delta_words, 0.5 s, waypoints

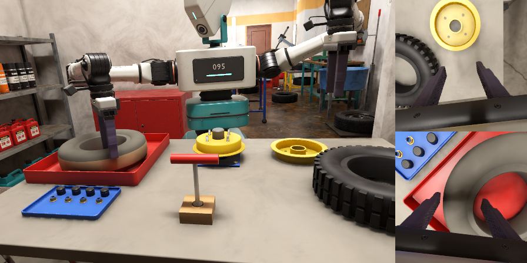R -289 269 747, -1 100 -1, -51 0 86, 88. L 411 134 789, 0 100 0, 17 0 99, 66. Base. Camera 1197, -2 29 96, 100 6 0

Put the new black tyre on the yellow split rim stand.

R left 7 up 150 away 3 tipright 1 L right 29 down 95 near 148 cw 5 open 30 B500500500
